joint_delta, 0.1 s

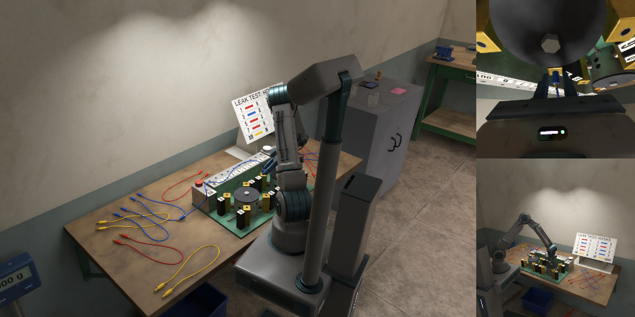R joints 46 38 -27 113 63 63 -147, 356 -361 123, 52 32 -79, -53 85 -1, 27. Torso joints 584. Base. Camera -320 988 1094, 45 -73 -52, -85 -53 1

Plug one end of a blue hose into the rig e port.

R502498499500497503501500 B500500500
